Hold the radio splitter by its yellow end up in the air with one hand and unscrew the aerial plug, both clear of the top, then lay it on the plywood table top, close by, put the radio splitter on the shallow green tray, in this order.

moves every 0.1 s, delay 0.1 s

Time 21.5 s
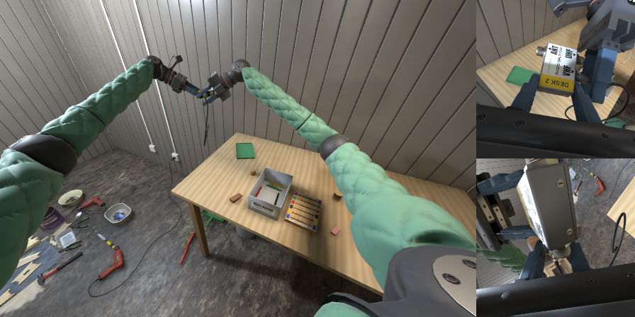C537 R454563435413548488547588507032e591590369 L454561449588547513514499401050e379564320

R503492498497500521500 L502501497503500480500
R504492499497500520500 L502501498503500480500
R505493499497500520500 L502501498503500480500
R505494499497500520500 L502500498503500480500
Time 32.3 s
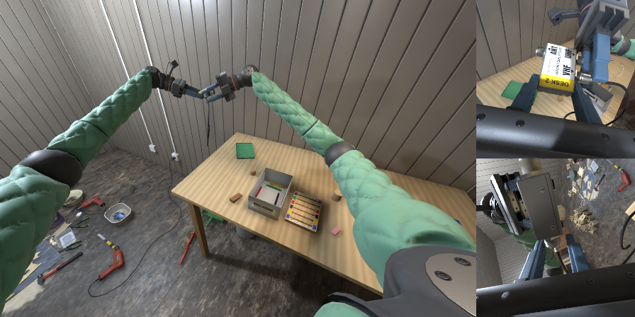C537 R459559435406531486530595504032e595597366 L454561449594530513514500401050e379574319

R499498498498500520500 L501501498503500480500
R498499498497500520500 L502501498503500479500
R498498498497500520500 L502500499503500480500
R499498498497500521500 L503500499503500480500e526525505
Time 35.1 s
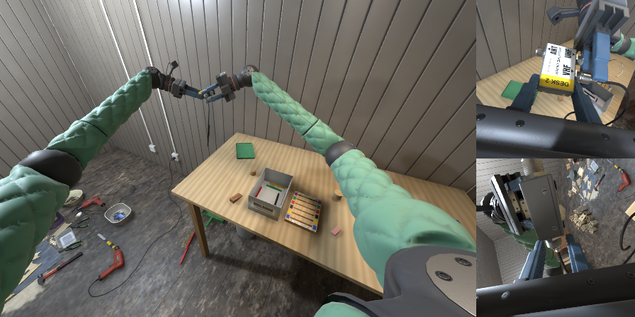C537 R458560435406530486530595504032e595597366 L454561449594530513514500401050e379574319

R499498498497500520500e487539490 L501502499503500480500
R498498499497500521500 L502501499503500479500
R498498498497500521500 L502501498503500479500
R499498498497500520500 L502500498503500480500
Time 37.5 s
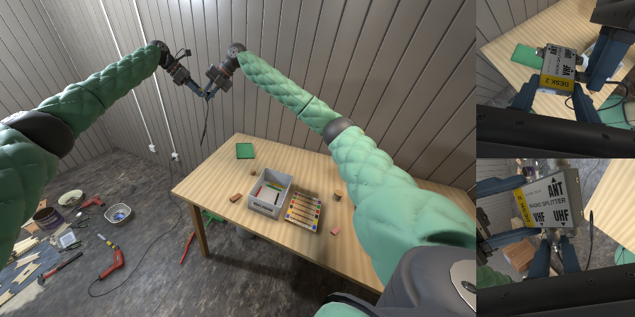C537 R459560435433574491573567510017e589572374 L453559449567574510515500401050e384547323

R500497498
hold
hold
hold
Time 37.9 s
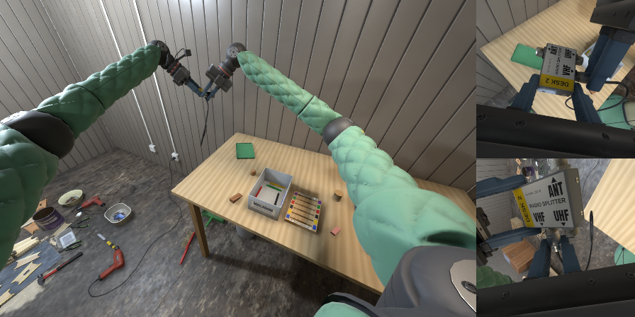C537 R459560435434574491573567510017e589572373 L453558449567574510515500401050e384547323

R499497498499500508515e498512499 L500500498502501492500
R499497499498500517500 L500502498503501484500
R499499499497500520500 L500504498503501480500
R499498499497500520500 L500503498503501480500
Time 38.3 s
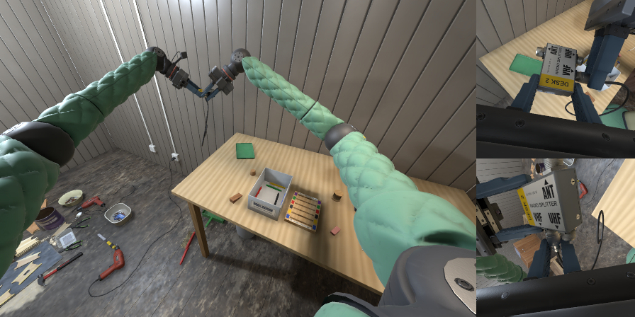C537 R458560436421560489559580509017e593580371 L453560449579560512515500401050e381556322

R499497498497500520500 L501502498503501479500
R500497498497501520500 L501501497503501480500
R500497497497501521500e498536490 L502501497503500479500e511533503
R500497498498500520500 L502500498503500479500
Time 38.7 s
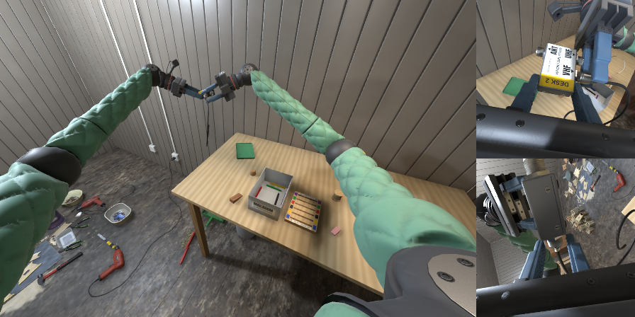C537 R458560435407534487534594504032e596594366 L454561449593535513514500401050e379571319

R499497498498500521500 L501501498503500479500
R499498498497500521500 L502501498503500479500
R499499498497500521500 L502501499503500479500
R499498499497500520500 L503500499503500480500
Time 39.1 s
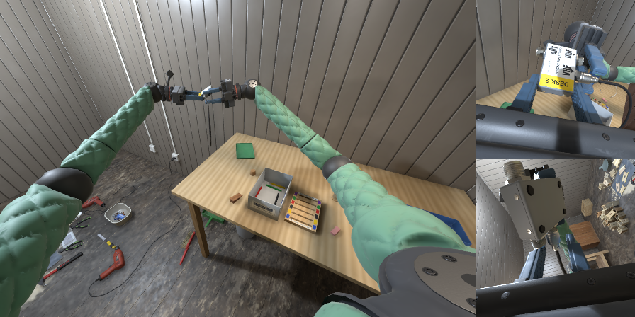C537 R458559435401505486505600501032e593610361 L455562449599505514514500401050e382587318

R499498499497500520500 L503500498503500480500
R499498498497500518468 L502499498503500483500
R499499497499500505500 L500498497501500496500
R499498497502500489500e507476511 L497496497498500511500
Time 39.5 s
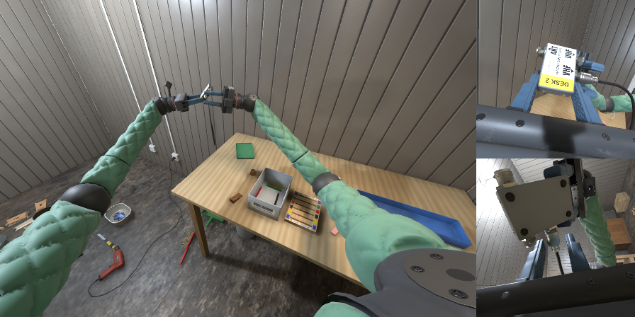C538 R458560435402485486485599497019e587622357 L456564449598485514514500401050e387598317

R500497497503501481500 L496492496497500518500
R500498497503501480500 L496493496497500520500e496457510
R501499498503500480500 L496494497497500520500e499456511
R500500500503500480500 L496495499497500520500
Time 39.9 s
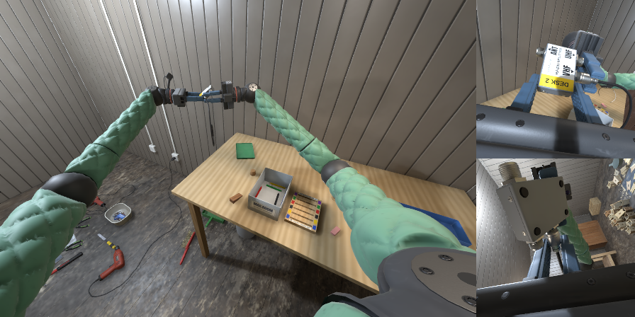C537 R458559435402513486513599502017e595605363 L455562449598513514514500401050e380583318

R500500500503500480500 L496496499497500520500
R501499499503500480500 L496494498497500520500
R501498498504500479500 L497494497497500520500
R501497498504500479500 L497494497498500520500
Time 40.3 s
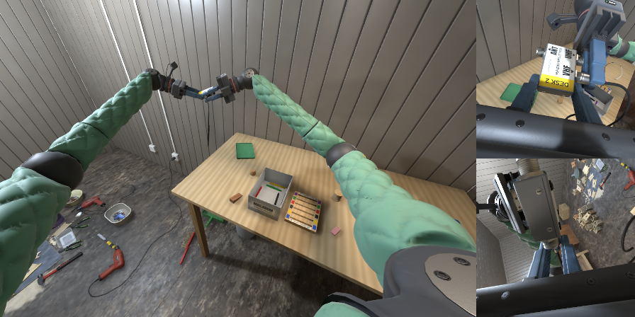C537 R458560435410542487541591506017e596589368 L454561449590542513514499401050e379567320

R500497498503500480500 L497494497498500520500
R500497498503500480500 L497494497497500520500
R501497499503500481500e481468512 L498495498498500520500e527462513
R501497499503500484515 L499495498499500517500
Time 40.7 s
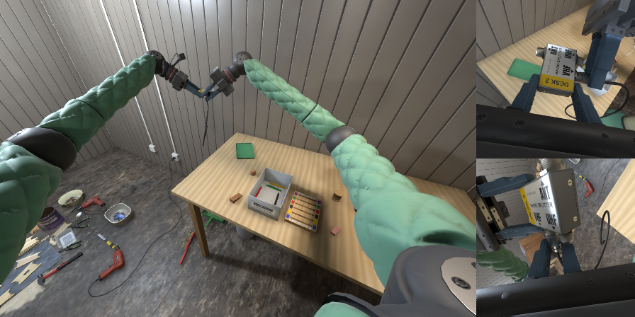C537 R459560435426567489566574509017e592575372 L454559449574567510514499401050e382552322

R500496499501500497500 L499497498500500503500
R499497498498500511500 L500501497502500489500
R498500499497500519500 L500503498503500481500
R498500499497500521500 L500502499503500479500
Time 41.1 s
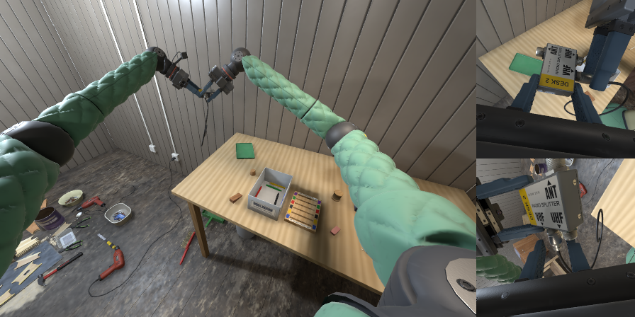C537 R459560436421560489560580508032e594579371 L453560449579560512515500401050e380556322

R498498498498500520500 L501501499503501479500
R498497497498500520500 L502500497503500480500
R499497497497500521500 L502500497503500480500e512532502
R499498497497499521500 L501500497503500480500
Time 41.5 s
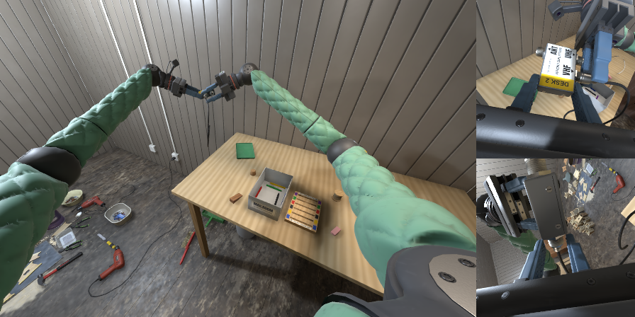C537 R458560435407534487534594505032e597593366 L454561449593534513514500401050e378572319

R499498498497500520500 L501500498503500479500
R498498498497500520500e485539490 L501501499503500480500
R498498498497500520500 L502501499503500480500
R499498498497500521500 L503500498503500480500
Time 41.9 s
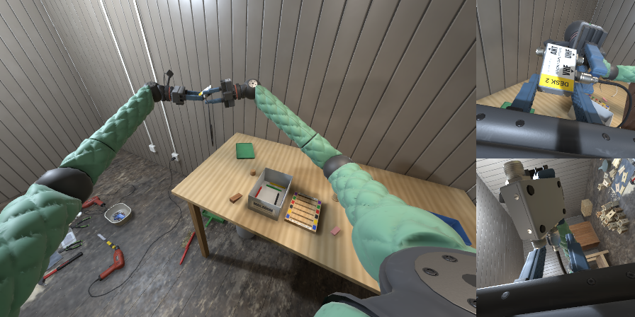C537 R458559435401506486506600501032e594609362 L455562449599505514514500401050e382587318

R500498498497500521500 L503500498503500480500
R499498498498500518468 L502499498502500482500
R498498498500500504500 L500498498500500495500
R499498498502500489500 L497496498499500511500
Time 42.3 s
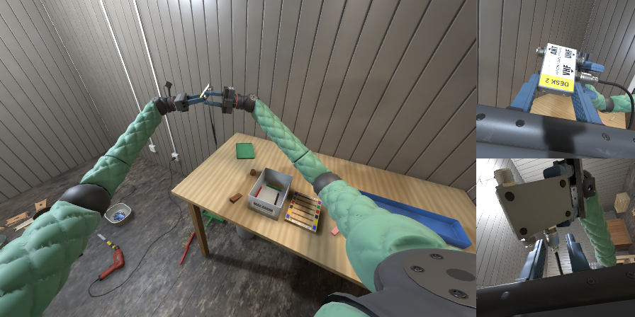C538 R458559435402488486488599498020e588622357 L456563449598487514514500401050e387598317

R500496497503500482500 L496493496498500519500
R499499496503500480500e511458517 L497494496497500520500
R499499498503500479500 L497494497497500520500
R500500499503500480500 L497495498497500520500
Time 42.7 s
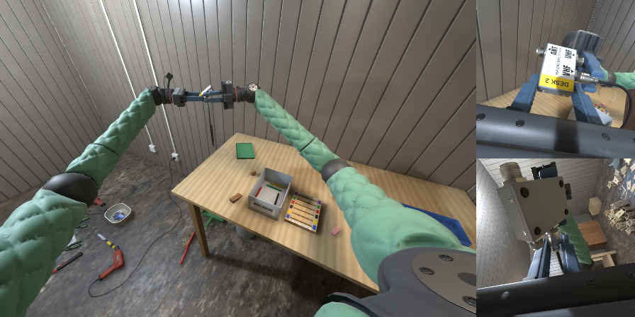C537 R458559435402513486513599502017e596604363 L455562449598514514514500401050e381584319

R500500500503501480500 L497496499497500519500
R500499499503501480500 L497495498497500520500
R501498498503500480500 L497494497497500520500
R500498498503500480500 L497494497498500520500
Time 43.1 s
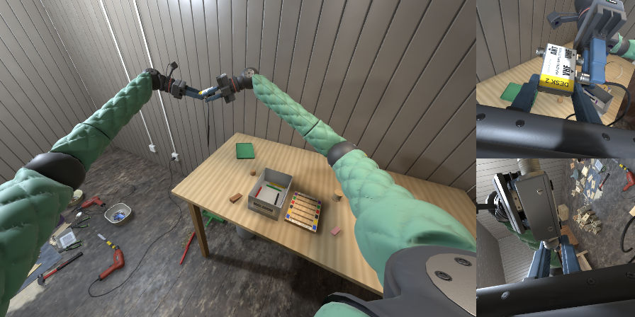C537 R458560435410542487541591506017e597589368 L454561449590542512514500401050e380568320

R500497498503500480500 L497493497498500519500
R500497498503500480500 L498494497498500519500
R500498499503499481500 L498495498498500519500
R500497499503499484515 L498495498498500517500
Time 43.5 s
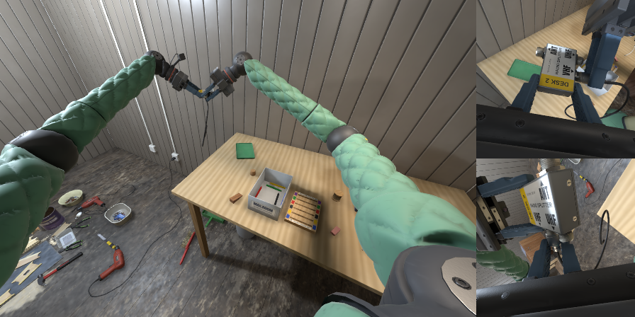C537 R459560435426567490566575509017e592575372 L453559449574566510514500401050e383554323

R500497499501500497500e490494504 L499497498500499504500e518490509
R499497498498500511500 L500501498502500489500e507515503
R498499498497500518500 L501503498503500481500
R498499499497500520500 L500502499503500479500
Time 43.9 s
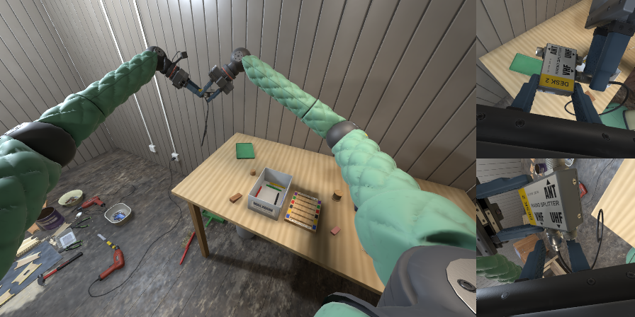C537 R458559436421561489560580508032e594577372 L453559449579561512514500401050e381556322

R498498499498500521500 L500501498503500479500
R499498497498500521500 L502501497503500479500
R499498497497500521500 L502501497503500479500
R499497497497500520500e492537491 L501500498503500480500
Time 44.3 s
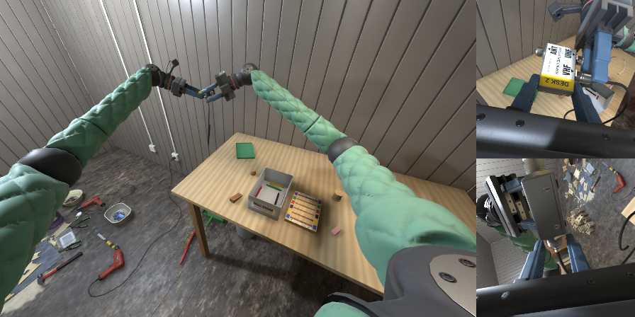C537 R458559435407534487534594505032e597592367 L454561449593533514514500401050e379573319

R499497498497500520500 L501500498503500480500
R499497498497499521500 L502501498503500480500
R498499498497499521500 L502502498503501480500
R498498499497500520500 L502501499503500480500
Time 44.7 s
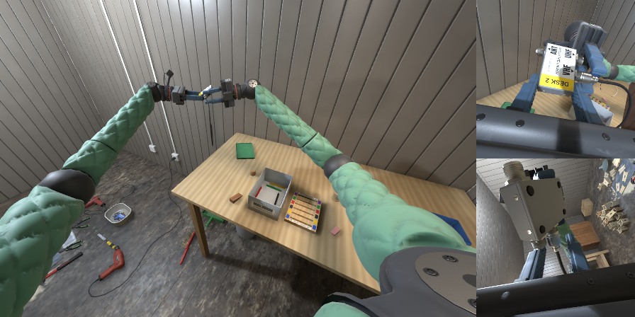C537 R458559436401505485505600501032e594609362 L455562449599505514514500401050e383589318

R499498498497501520500 L502500499502500480500
R500497498498500519500e472539488 L503499498502500481500e528520505
R500498498499500512500 L502498498502500488500
L499498498
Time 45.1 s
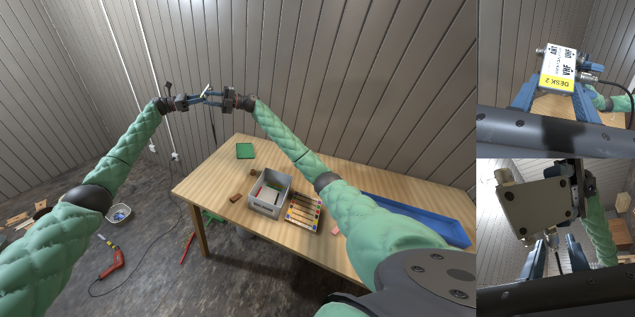C537 R458559436403480486480598497032e587623356 L456563450597480514514500401050e389600317

R499497497500500501500 L499496497500500499500
hold
hold
hold
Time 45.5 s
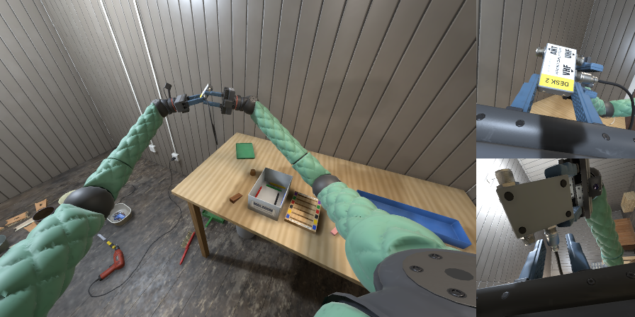C537 R458559436403480486480598497032e587624356 L456563450597480514514500401050e389600317

hold
R499499498501500492468 L499497498499500508500
R499499497502500484500 L497496497498500516500
R500496497503500481500 L496493496497500519500
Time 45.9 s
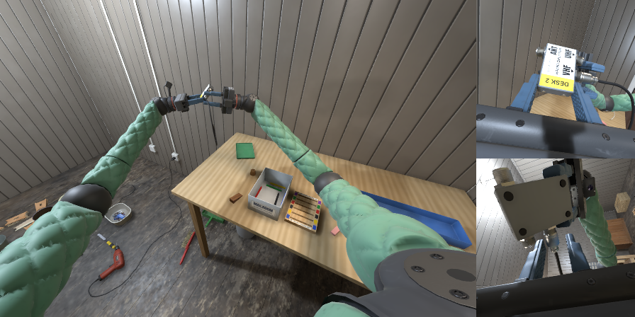C537 R458559435401491486491600498017e591617358 L456563449599492514514500401050e386595317

R499499497503500480500 L496494496497500519500
R500499498504500479500 L496494497497500519500
R500500499503500479500 L496495498497500519500
R500499500503500480500 L497495498497500519500
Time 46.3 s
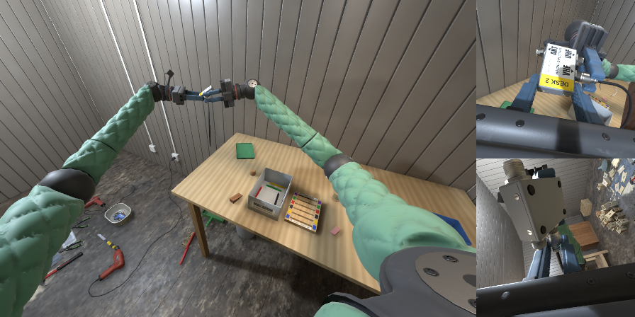C537 R458560435403520486520598503017e596600365 L454562449597520514514500401050e381581319

R501499499503500480500e495462514 L497494498497500520500
R501498498503501480500 L497494497498500520500
R500497498503501480500 L497493497498500519500e515458512
R500497498503500480500 L497494497497500520500
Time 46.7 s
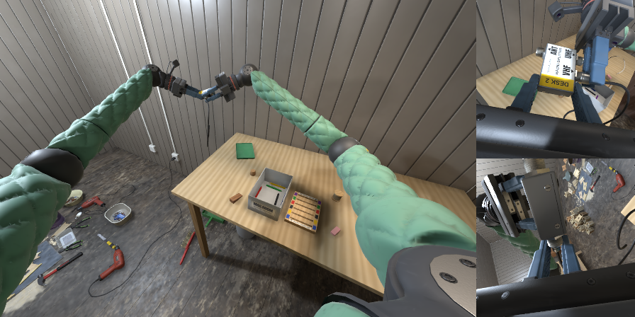C537 R458560435413548488548588506017e597584369 L454561449587548512514499401050e379565320

R500497499503499480500 L497494498497500520500
R500498499503499480500 L498495498498500520500
R500498499503500483515 L499495498498500517500
R500497498501500497500 L499497497500500503500
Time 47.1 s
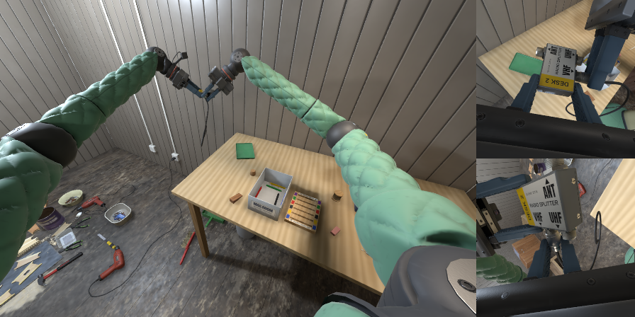C537 R459561435431571490571570510017e591571373 L453559449570571510515499401050e384550323

R499497498499500512500 L501501497502500488500
R498499499497500519500 L501503498503500481500
R498499499497500520500 L500502499503500480500
R498498498497500521500e503534492 L500502499503500479500
